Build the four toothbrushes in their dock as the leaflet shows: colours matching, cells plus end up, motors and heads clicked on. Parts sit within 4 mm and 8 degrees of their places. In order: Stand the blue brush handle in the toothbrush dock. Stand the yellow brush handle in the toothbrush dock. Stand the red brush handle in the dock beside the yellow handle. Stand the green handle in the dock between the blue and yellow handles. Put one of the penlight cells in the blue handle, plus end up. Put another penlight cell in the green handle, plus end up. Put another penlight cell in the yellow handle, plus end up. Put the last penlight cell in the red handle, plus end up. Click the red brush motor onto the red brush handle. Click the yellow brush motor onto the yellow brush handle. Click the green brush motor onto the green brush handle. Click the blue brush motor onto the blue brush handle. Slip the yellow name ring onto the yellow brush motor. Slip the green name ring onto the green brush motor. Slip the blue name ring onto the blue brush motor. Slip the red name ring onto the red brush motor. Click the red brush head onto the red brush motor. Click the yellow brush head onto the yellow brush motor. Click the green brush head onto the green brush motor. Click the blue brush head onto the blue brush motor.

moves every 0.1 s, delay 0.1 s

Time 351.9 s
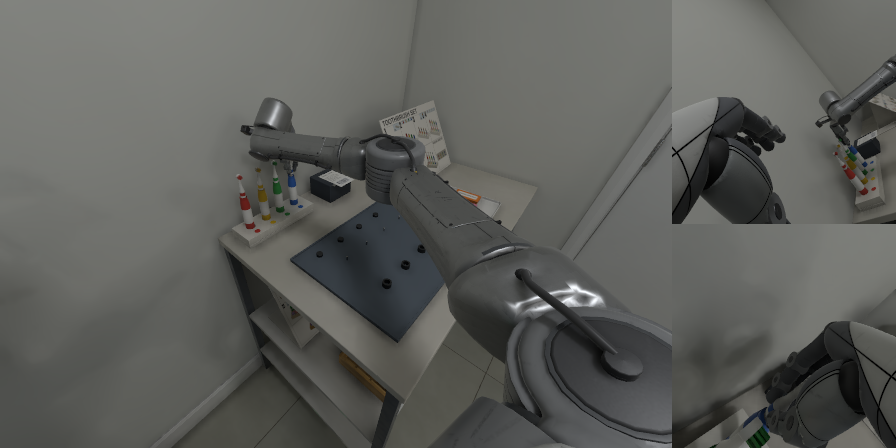C537 R460592451497599510523491597004t517538633i526559635m507558635r489546560e524550361 L382542305521575562471566430103t509510633i525388635m506387635r489387631e370604236 E468537

R501508498t498517494
R501510499t498517494
R501512499t498517494
R501513499t498517494
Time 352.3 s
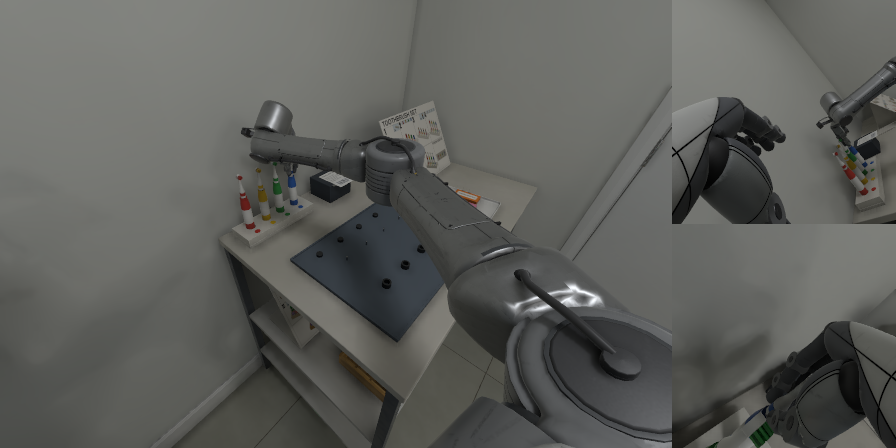C537 R460594451497599511523490597004t517539633i526559635m507558635r489546560e524551361 L382542305521575563471566430103t509510633i525388635m506387635r489387631e370604236 E468537

R501512499t498517494
R502514499t498517494
R502514499t498517494
R501514499t498517494
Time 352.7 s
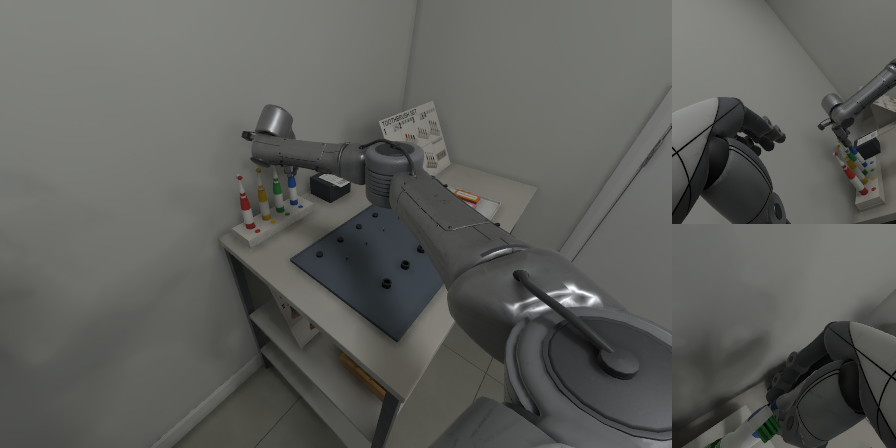C537 R460595451497599511523490597004t517539633i526559635m506558634r489546560e524552361 L382542305521575563471566430103t509510633i525388635m506387635r489387631e370604236 E468537

Rt501518494i497491497m500492497
R501500500t501518494
Rt501518494
Rt501517494m499491495
